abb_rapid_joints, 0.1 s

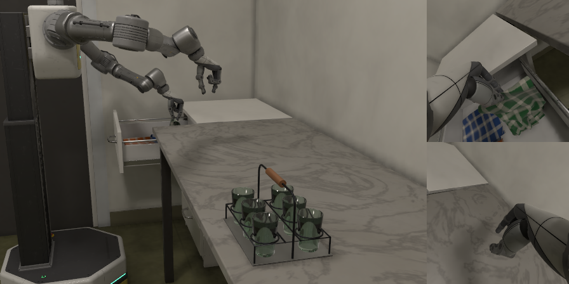R joints 59 76 -68 126 51 -56 58, 618 -263 1022, 0 0 -100, 96 29 0, 17, tips 15 27 134, 16 74 136, 7 47 80, -11 43 71. L joints 28 56 -60 112 21 -63 70, 579 279 794, -8 -1 -100, -100 -2 8, 0, tips 18 -46 134, 21 -61 136, 7 -48 68, -11 -47 60. Torso joints 770. Base. Camera 145 -2074 1319, 25 93 -26, 96 -26 0
T_ROB_R: MoveAbsJ [58.7,75.6,-67.7,125.5,50.5,-56.4,58.2], vmax, fine, tool0;
T_ROB_R: g_MoveTo 17.2;
T_ROB_R: Set_thumb [14.7,27.2,134.2];
T_ROB_R: Set_index [16.5,73.9,135.5];
T_ROB_R: Set_middle [7.1,47.3,79.6];
T_ROB_R: Set_ring [-10.7,43.1,71.4];
T_ROB_L: MoveAbsJ [28.2,56.1,-59.7,111.8,21.2,-62.6,70.4], vmax, fine, tool0;
T_ROB_L: g_MoveTo 0.0;
T_ROB_L: Set_thumb [17.7,-45.7,134.1];
T_ROB_L: Set_index [21.4,-61.3,136.4];
T_ROB_L: Set_middle [6.7,-48.5,68.0];
T_ROB_L: Set_ring [-10.6,-47.1,60.1];
Set_torso [769.9];
Set_base [0.0,0.0,0.0];

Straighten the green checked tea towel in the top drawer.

T_ROB_R: MoveAbsJ [58.7,75.6,-67.7,125.6,50.5,-56.4,58.2], vmax, fine, tool0;
T_ROB_R: g_MoveTo 17.5;
T_ROB_R: Set_thumb [14.9,27.1,134.1];
T_ROB_R: Set_index [16.8,73.9,135.8];
T_ROB_R: Set_middle [7.1,47.4,79.8];
T_ROB_R: Set_ring [-10.6,43.3,70.9];
T_ROB_L: MoveAbsJ [28.0,57.4,-58.5,114.2,20.4,-63.3,71.1], vmax, fine, tool0;
T_ROB_L: Set_thumb [19.5,-62.5,127.5];
T_ROB_L: Set_index [20.5,-41.6,128.0];
T_ROB_L: Set_middle [6.7,-48.5,67.9];
T_ROB_L: Set_ring [-10.6,-47.2,60.1];
